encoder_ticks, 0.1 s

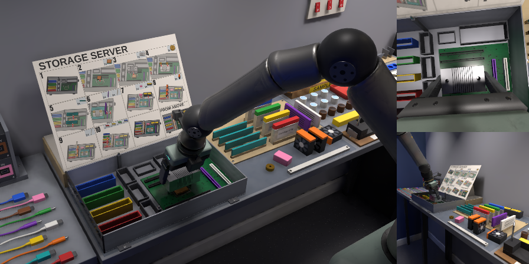R joints -49 38 -15 99 -7 28 44, 537 329 64, 34 0 -94, 0 -100 0, 93. Torso joints 533. Camera -227 790 825, 68 -46 -57, -53 -85 4
1494,2477,1883,3179,1969,2369,2552,93,533

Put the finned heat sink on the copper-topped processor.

1493,2484,1882,3182,1969,2359,2555,83,533
